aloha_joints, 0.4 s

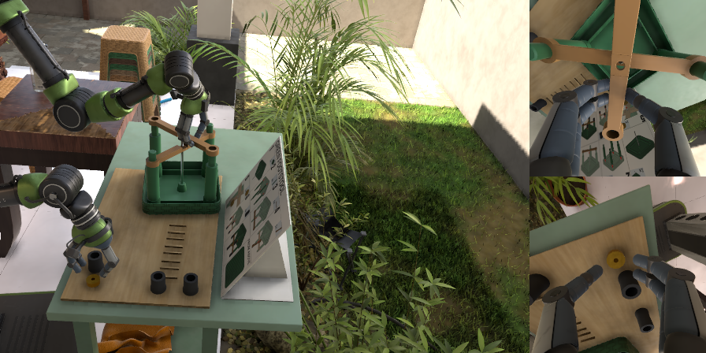R joints 10 -25 132 -7 -73 -168, 339 -274 64, -10 4 -99, -92 37 11, 42, tips 0 -30 145, 12 29 146, -12 29 146. L joints -22 28 99 -35 -106 -131, 594 74 218, -4 -2 -100, 73 69 -5, 15, tips 0 16 144, 12 -16 146, -12 -16 146. Torso joints 646. Base. Camera 512 -1179 950, 20 81 -56, 98 -17 10
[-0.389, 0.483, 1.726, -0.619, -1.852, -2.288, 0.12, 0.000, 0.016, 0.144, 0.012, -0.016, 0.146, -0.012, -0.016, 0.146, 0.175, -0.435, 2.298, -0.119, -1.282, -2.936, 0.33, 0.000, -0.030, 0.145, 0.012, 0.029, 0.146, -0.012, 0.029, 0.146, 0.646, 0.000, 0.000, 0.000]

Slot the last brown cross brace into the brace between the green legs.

[-0.388, 0.448, 1.693, -0.608, -1.800, -2.250, 0.00, 0.000, -0.010, 0.131, 0.012, 0.008, 0.134, -0.012, 0.008, 0.135, 0.175, -0.435, 2.298, -0.119, -1.282, -2.936, 0.33, 0.000, -0.030, 0.145, 0.012, 0.029, 0.146, -0.012, 0.029, 0.146, 0.645, 0.000, 0.000, 0.000]
